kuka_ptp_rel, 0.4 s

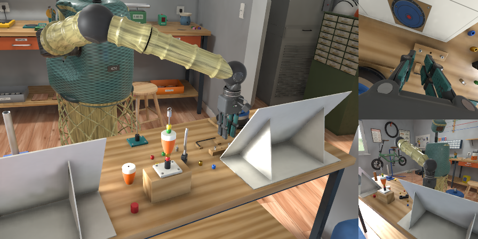R joints 109 2 62 77 116 69 74, 791 189 71, 0 0 -100, -15 -99 0, 24. Torso joints 554. Camera 1502 -578 613, -72 54 -44, 58 81 5

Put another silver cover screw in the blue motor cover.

PTP_REL {A1 -0.82, A2 -0.28, A3 -0.43, A4 -0.27, A5 -0.47, A6 -0.66, A7 0.07}
GRIP(14.1)
